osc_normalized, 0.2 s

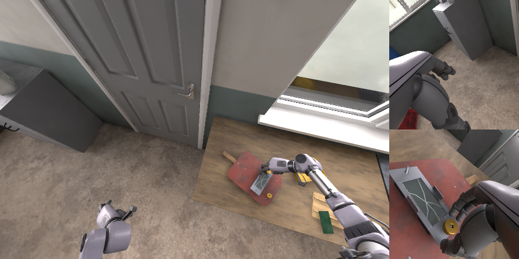R 279 -489 59, -1 -1 -100, 54 84 -2, 41, tips 15 19 124, 23 75 125, 5 75 125, -11 40 65, -27 38 59. L 294 325 179, 12 1 -99, -61 -79 -9, 96, tips 15 12 123, 26 -105 124, 5 -106 125, -16 -106 122, -40 -102 103. Base. Head -15 63. Camera 221 -16 953, 44 -12 -89, -26 -97 0

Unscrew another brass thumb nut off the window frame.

[-0.001, -0.004, -0.009, 0.003, 0.005, -0.578, 0.13, 0.000, 0.000, 0.000, 0.000, 0.000, 0.000, 0.000, 0.000, 0.000, 0.000, 0.000, 0.000, 0.000, 0.000, 0.000, 0.000, 0.000, 0.000, 0.000, 0.000, 0.000, -1.00, 0.000, 0.000, 0.000, 0.000, 0.000, 0.000, 0.000, 0.000, 0.000, 0.000, 0.000, 0.000, 0.000, 0.000, 0.000, 0.000, 0.000, 0.000, 0.000, 0.000]
